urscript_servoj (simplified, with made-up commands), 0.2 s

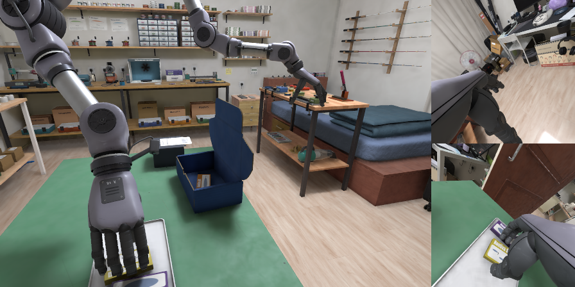R joints -24 28 66 -19 -27 85, 240 -573 35, 0 1 -100, 59 -81 0, 52, tips 15 13 125, 24 80 125, 5 81 125, -14 81 122, -35 81 109. L joints 21 -12 64 -15 -48 7, 600 165 163, 0 0 -100, -100 0 0, 96, tips 15 12 123, 26 -105 124, 5 -106 125, -16 -106 122, -40 -102 103. Torso joints 720. Base. Camera 447 -854 358, -20 91 -36, 98 22 0
right: servoj([-0.4136, 0.4899, 1.1591, -0.3296, -0.4626, 1.4881])
right: rq_move(116)
right: set_thumb([0.015, 0.013, 0.125])
right: set_index([0.024, 0.080, 0.125])
right: set_middle([0.005, 0.081, 0.125])
right: set_ring([-0.014, 0.081, 0.122])
right: set_little([-0.035, 0.081, 0.109])
left: servoj([0.3583, -0.2081, 1.1163, -0.2688, -0.8407, 0.1218])
left: rq_move(0)
left: set_thumb([0.015, 0.012, 0.123])
left: set_index([0.026, -0.105, 0.124])
left: set_middle([0.005, -0.106, 0.125])
left: set_ring([-0.016, -0.106, 0.122])
left: set_little([-0.040, -0.102, 0.103])
set_torso([0.720])
set_base([0.000, 0.000, 0.0000])

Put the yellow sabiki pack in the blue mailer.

right: servoj([-0.3975, 0.4808, 1.1249, -0.3509, -0.4430, 1.4983])
right: rq_move(115)
right: set_thumb([0.015, 0.014, 0.125])
right: set_index([0.024, 0.081, 0.125])
right: set_ring([-0.013, 0.080, 0.122])
right: set_little([-0.035, 0.080, 0.109])
set_base([0.000, 0.000, -0.0003])
